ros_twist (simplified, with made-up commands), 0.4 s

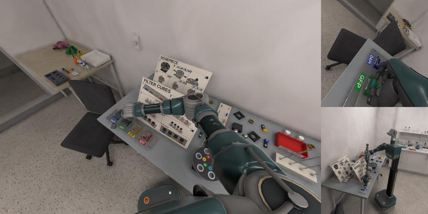R 561 127 33, 0 0 -100, 77 64 0, 10, tips 17 29 107, 17 64 109, 6 45 63, -10 43 56, -22 41 51. Base. Head -14 51. Camera 128 -20 679, 61 -15 -78, -24 -97 0

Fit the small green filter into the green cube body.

twist: {linear: {x: -0.002, y: -0.001, z: -0.013}, angular: {x: 0.00, y: 0.00, z: 0.00}}
gripper: {position: 0.000}
thumb: {thumb_x: 0.000, thumb_y: 0.000, thumb_z: 0.000}
index: {index_x: 0.000, index_y: 0.000, index_z: 0.000}
middle: {middle_x: 0.000, middle_y: 0.000, middle_z: 0.000}
ring: {ring_x: 0.000, ring_y: 0.000, ring_z: 0.000}
little: {little_x: 0.000, little_y: 0.000, little_z: 0.000}
cmd_vel: {linear: {x: 0.000, y: 0.000}, angular: {z: 0.000}}
head: {pan: 0.00, tilt: 0.00}
